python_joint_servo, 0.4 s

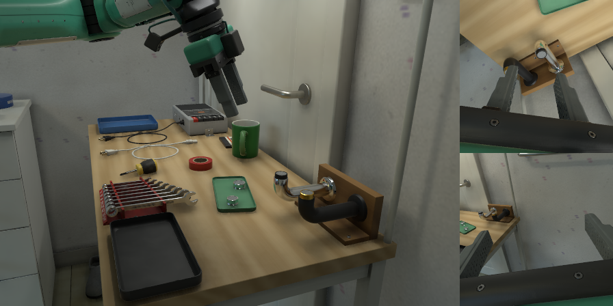R joints 37 22 -15 113 -99 60 -29, 613 -75 321, 40 91 -7, 92 -39 8, 110. L joints 58 93 -48 121 -104 88 -149, 467 538 229, 31 23 -92, -9 97 21, 44. Torso joints 595. Camera 718 -47 354, -38 87 -32, 91 41 1
right.servo_j([0.642, 0.388, -0.256, 1.977, -1.725, 1.050, -0.506])
right.gripper.move(0.110)
left.servo_j([1.005, 1.632, -0.830, 2.120, -1.811, 1.529, -2.595])
left.gripper.move(0.044)
torso.move(0.595)

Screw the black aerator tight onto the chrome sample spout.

left.servo_j([1.006, 1.636, -0.828, 2.128, -1.812, 1.528, -2.598])
